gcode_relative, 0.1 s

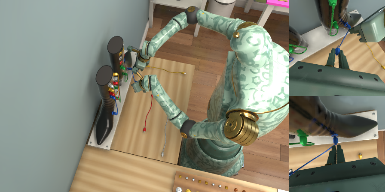R 589 -163 101, 37 4 -93, 10 -99 0, 4. L 542 -41 144, 42 -39 -82, -69 -72 0, 12. Base. Camera 348 730 1459, 9 -47 -88, -97 -22 2

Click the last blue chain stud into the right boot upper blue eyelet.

T1 G91 G1 X0.5 Y0.0 Z-0.7 A0.0 B0.0 C0.0 S7.1
T2 G91 G1 X0.0 Y0.0 Z0.0 A0.0 B0.0 C0.0 S0.2
